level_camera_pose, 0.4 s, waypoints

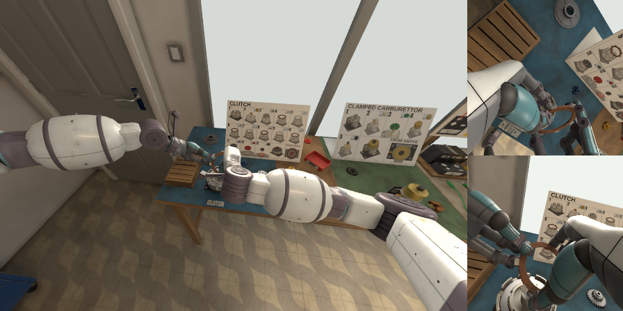R -42 516 450, -28 86 42, 26 -35 90, 70, tips 21 -2 153, 22 121 155, 9 56 79. L -96 493 458, 91 41 -10, 32 -82 -48, 0, tips 23 -48 153, 32 -66 154, 6 -66 154. Base. Head 6 46. Camera 647, 0 72 70, 100 0 0
R489629362472586542526465590070t500500500i500500500m500500500 L476623365591541490532418452000t500500500i500500500m500500500 B500500500 E500500

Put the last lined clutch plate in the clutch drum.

R489629362472586542526465590055t501522501i501481503 L476623364591541490532418452004t500504500i501495500m500495500 E499500
